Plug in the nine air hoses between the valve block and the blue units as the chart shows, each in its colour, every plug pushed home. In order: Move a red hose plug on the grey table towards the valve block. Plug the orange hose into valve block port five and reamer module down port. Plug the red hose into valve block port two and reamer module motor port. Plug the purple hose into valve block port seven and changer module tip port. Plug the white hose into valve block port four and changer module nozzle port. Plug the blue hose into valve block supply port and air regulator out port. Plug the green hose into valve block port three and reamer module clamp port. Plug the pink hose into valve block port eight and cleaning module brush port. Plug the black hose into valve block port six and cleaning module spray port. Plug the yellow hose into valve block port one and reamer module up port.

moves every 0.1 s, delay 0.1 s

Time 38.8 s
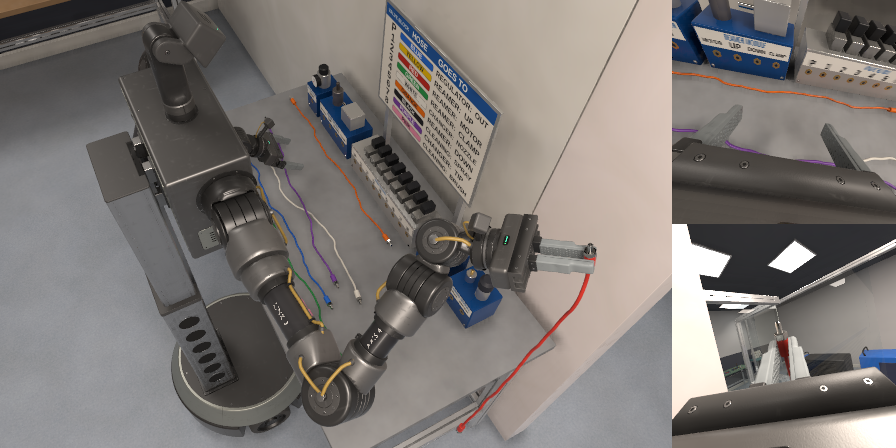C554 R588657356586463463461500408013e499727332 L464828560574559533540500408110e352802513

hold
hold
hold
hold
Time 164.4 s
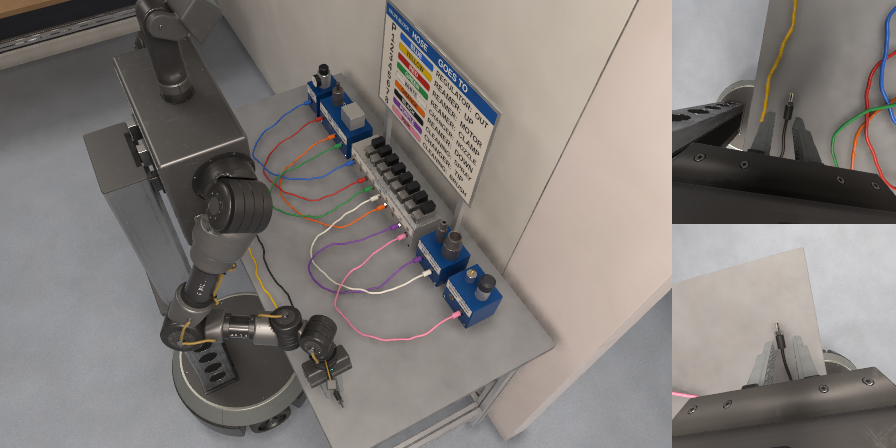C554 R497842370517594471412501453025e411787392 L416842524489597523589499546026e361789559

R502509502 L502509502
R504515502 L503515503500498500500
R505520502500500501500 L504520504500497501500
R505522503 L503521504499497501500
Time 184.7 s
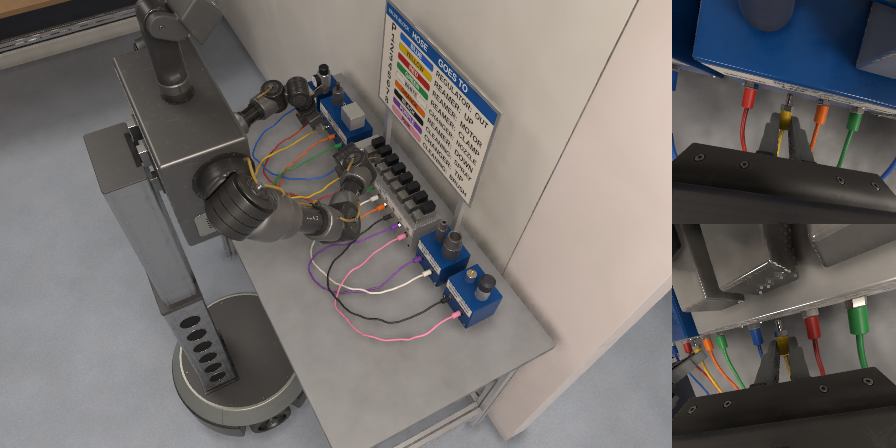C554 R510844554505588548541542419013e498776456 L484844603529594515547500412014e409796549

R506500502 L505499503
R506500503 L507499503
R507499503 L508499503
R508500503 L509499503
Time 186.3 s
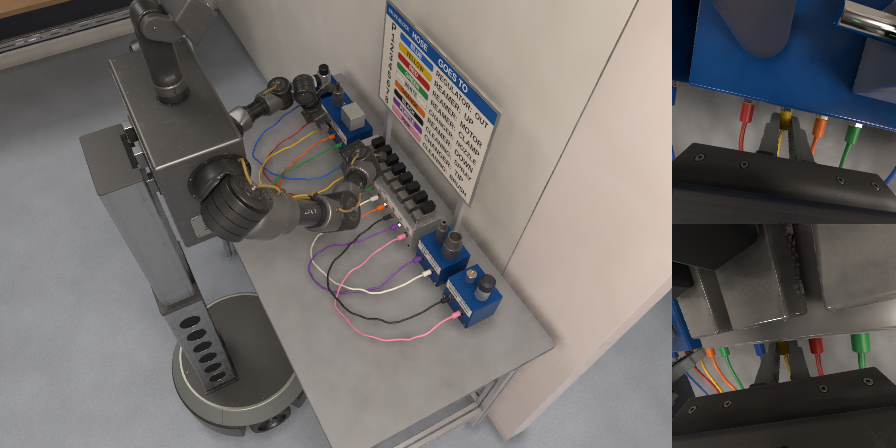C554 R513844555504588547542541419013e499773459 L487844605528595515546500411014e412795553

R497500498 L499499497
R497500498 L498498497
R497500498500500500500 L498498497
hold
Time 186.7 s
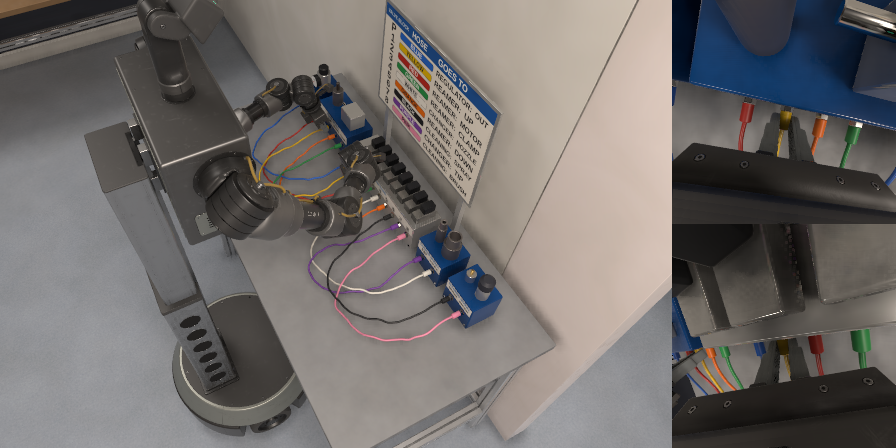C554 R513844555505588548541542419013e499775458 L487844605529594516546500411014e411795552

L498498497
hold
R499499499500500500500 L499498499500500500500 B500500500
hold
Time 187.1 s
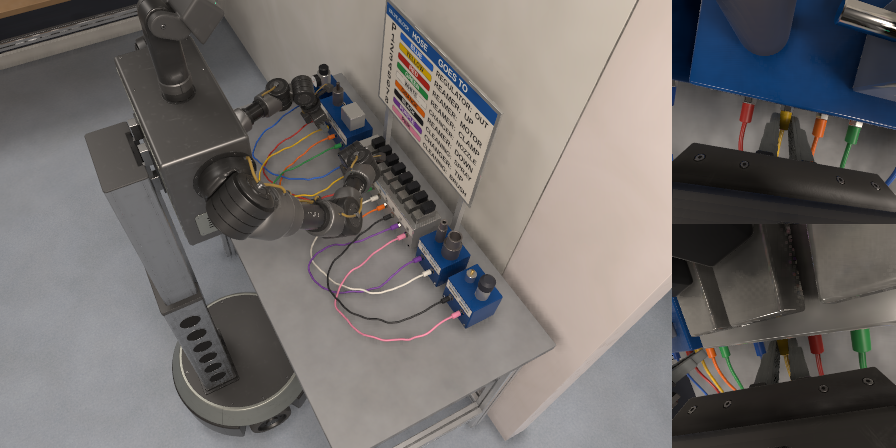C554 R513844555505588548541542419013e499774458 L487844605530594516546500411014e411795552

hold
hold
R500499499 L500499499
hold
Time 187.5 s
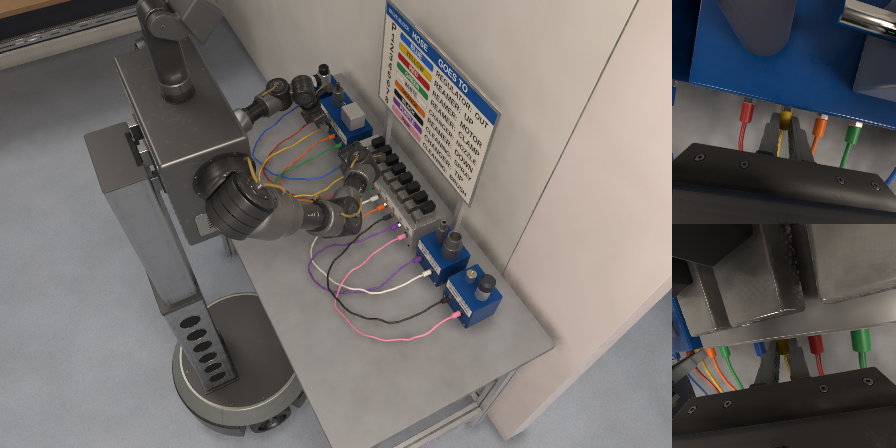C554 R513844555505588548541542419013e499774458 L487844605529594516546500411014e411795552

hold
hold
hold
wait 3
R500500500500500500514 L500500500500500500514
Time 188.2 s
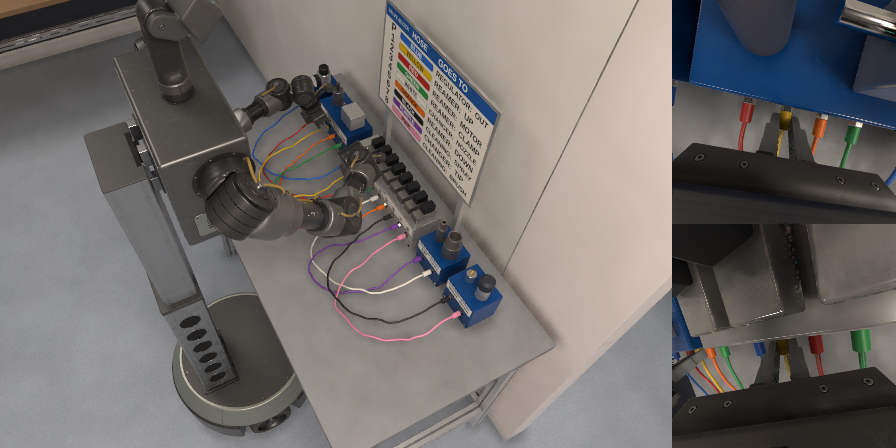C554 R513844555505588548541542419013e499774458 L487844605529594516546500411014e411795552

R500500500500500500509 L500500500500500500509
hold
hold
hold
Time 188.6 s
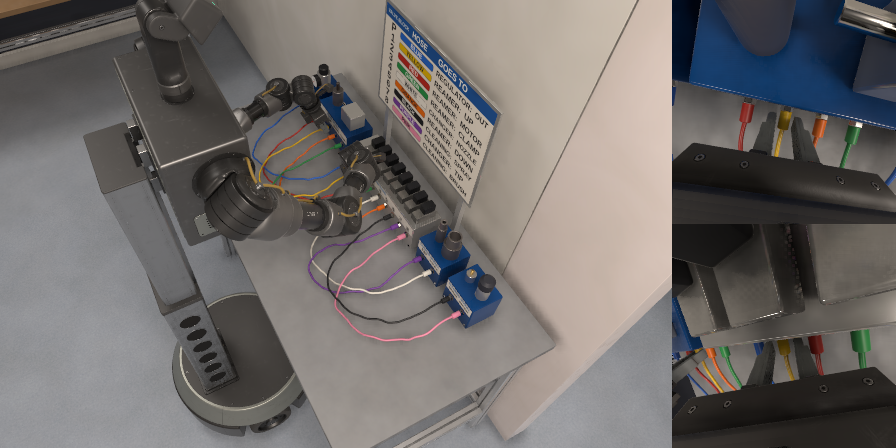C554 R513844555505588548541542419022e499774458 L487844605529594516546500411023e411795552

hold
L500499499
Le498499506
Le496497515
Le494495522
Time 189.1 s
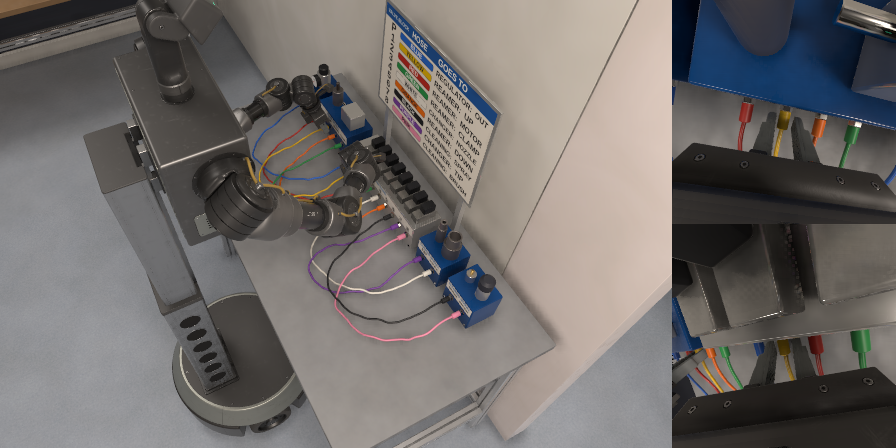C554 R513844555505588548541542419022e499774458 L487844605529594516546500411023e410795555

Le493493524
Le493492526
Le493491528
Le493489530
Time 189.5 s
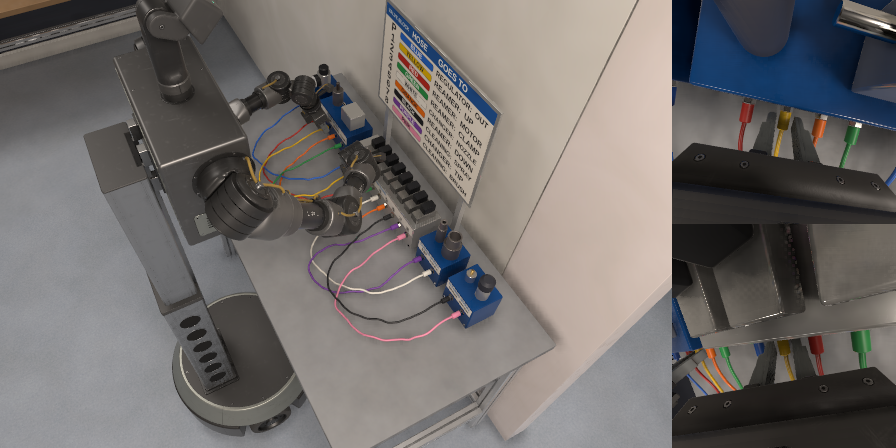C554 R513844555505588548541542419022e499774458 L487844605529594516547501412023e407792565

Le493487531
L500500500499501499500e493485531
Le494484531
Le495482531
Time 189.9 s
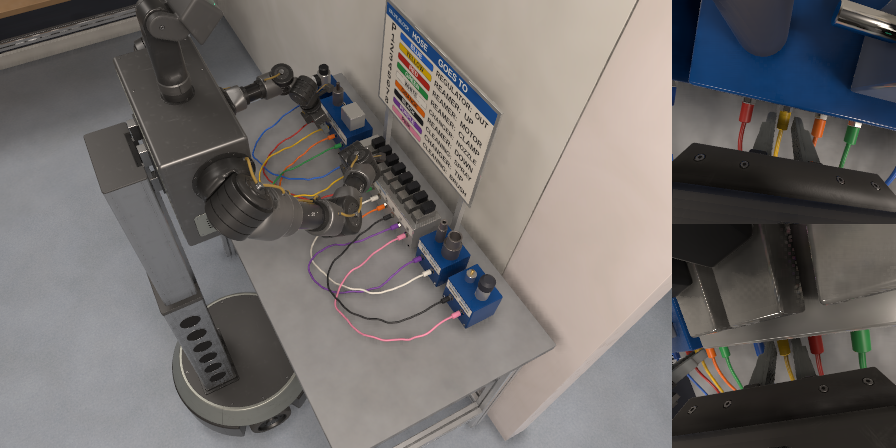C554 R513844555505588548541542419022e499774458 L487844605530594516546500411023e403786578

R500499499 L500499499e497480531
R499496497 L497493498e497483525
R497492494 L493485496e496489515
R496488491501500500500 L491482494497500496500
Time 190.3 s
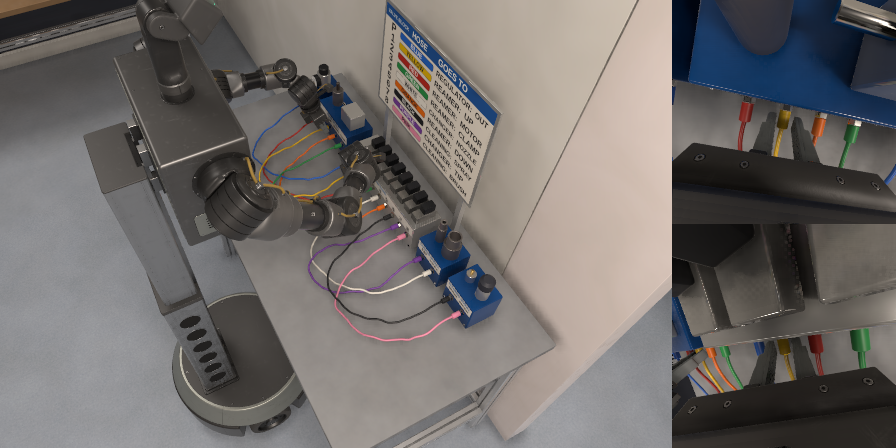C554 R513843555504588548541542419022e499775457 L486842605530594516546500411023e401780587

R496484489502501499500 L491484493494500492500
R491484488505502498500 L490487493492499487500
R486485488507503497532 L489489493491499484532
R480487486509504496500 L486492493490499483500
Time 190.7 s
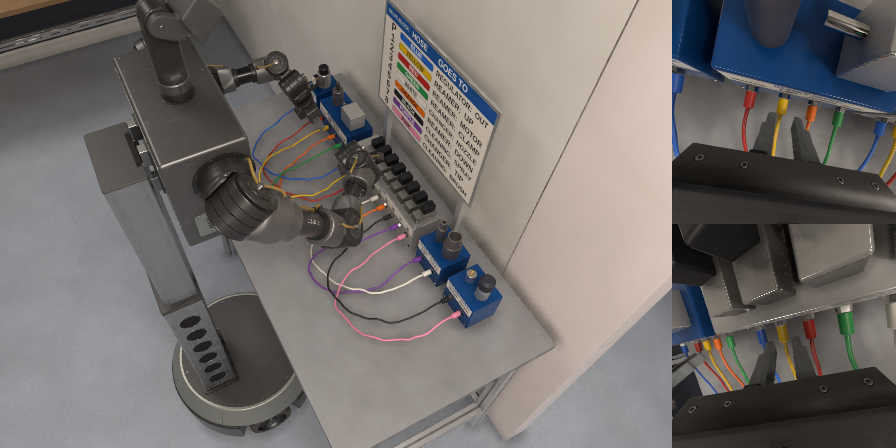C554 R510837550507585552541545420022e499780447 L483836602542590508546487412023e389780587

R475486485510504495500 L484492492490498483500
R473485485508504496500 L476487492492498485500
R475484486506503496500 L468480491495498489500
R480484488503502497500e498505483 L468479493500500497500
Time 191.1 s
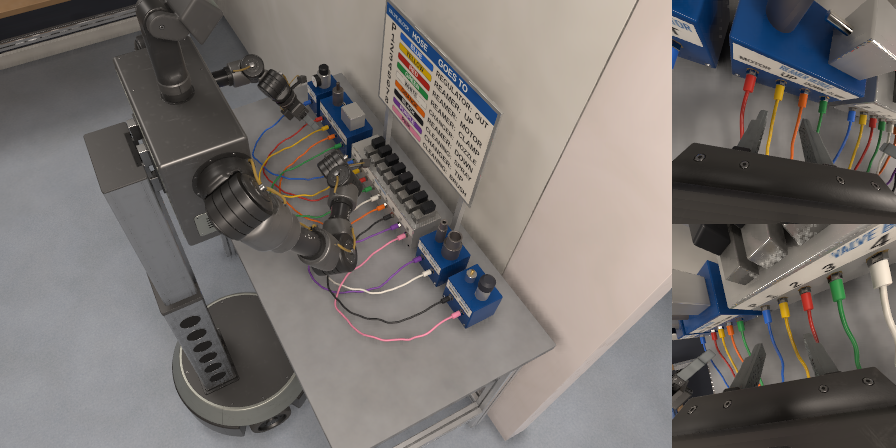C554 R501830544515578561539552424054e495787434 L474832599560580499543467416055e370780583

R483486489501502497500 L473482496505501506500
R487488492 L481486499508502510500
R490491493500501498500 L488490500508502510500
R493492495 L492493500506501508500
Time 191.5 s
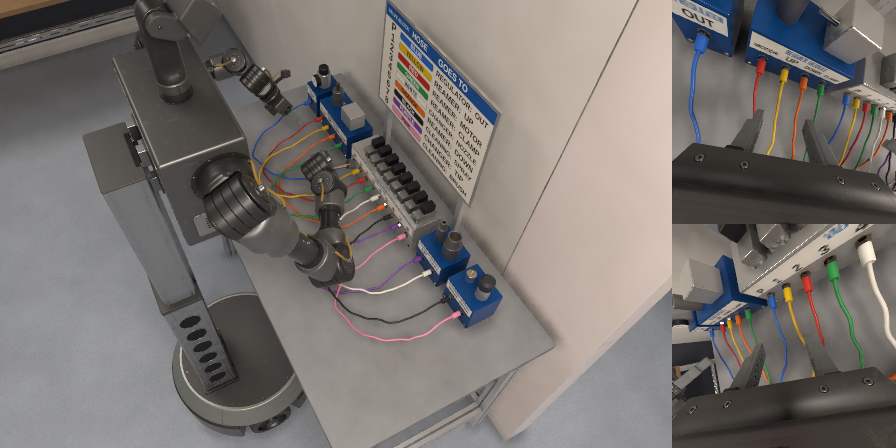C554 R495825540519576562539552424054e495788431 L465825597556583503544473414055e365776586

R494493496 L493495500504500506500
R495496497499500499500 L495496499
hold
L500500500
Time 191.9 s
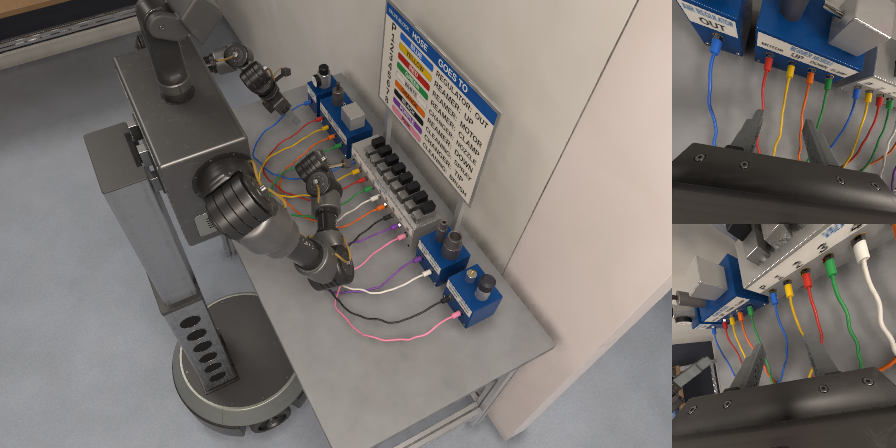C554 R492823538521576561540550423054e494788430 L462822597549587508545482413055e367773590

hold
hold
hold
hold
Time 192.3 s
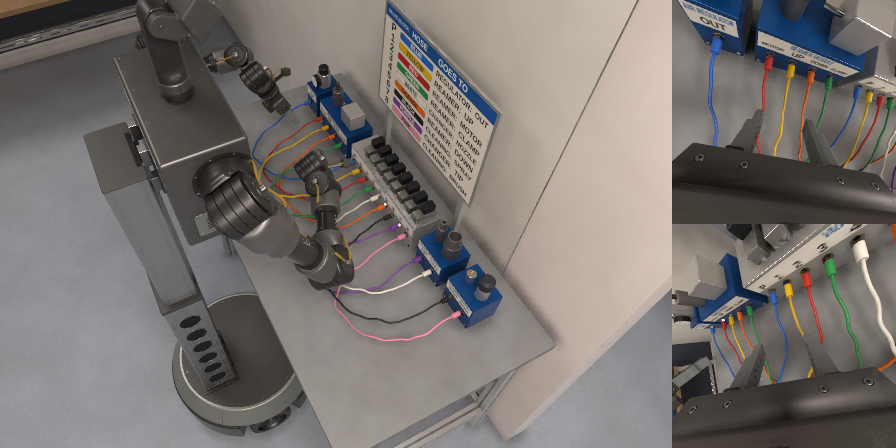C554 R492823539521577561540550423054e494788430 L462823597549587508545482413055e367773590

hold
hold
hold
hold
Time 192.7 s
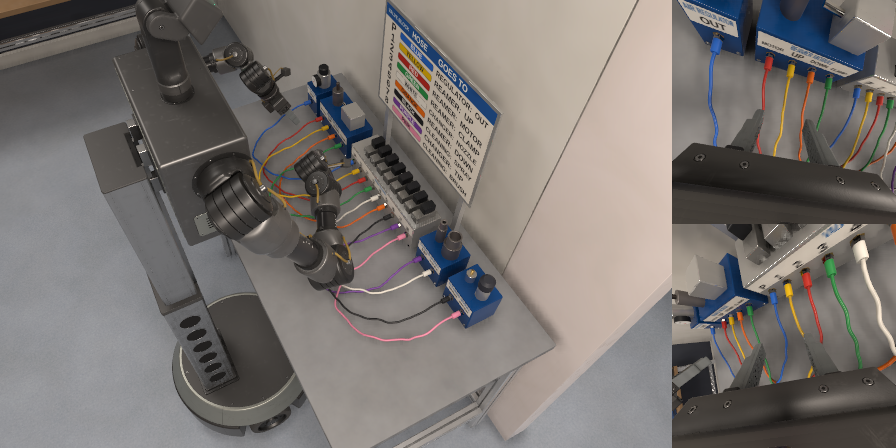C554 R492823539521577561540550423054e494788430 L462823597549587508545482413055e367773591

hold
hold
hold
hold
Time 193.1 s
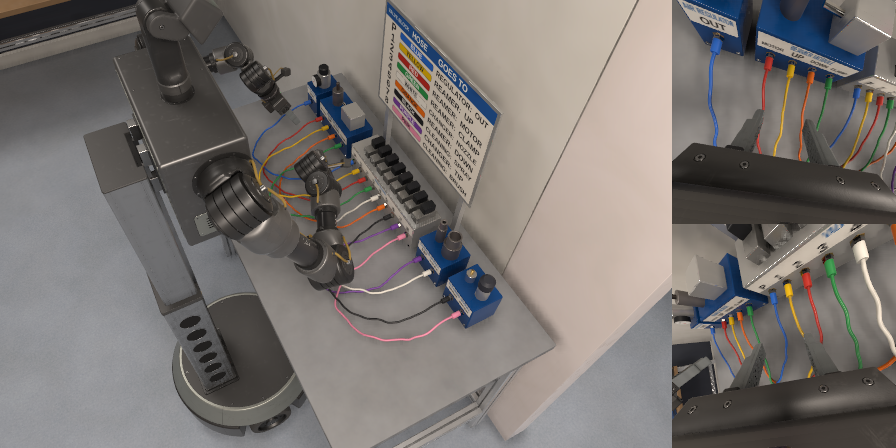C554 R492823539521577561540550423054e494788430 L462823597549587508545482413055e367773591

done
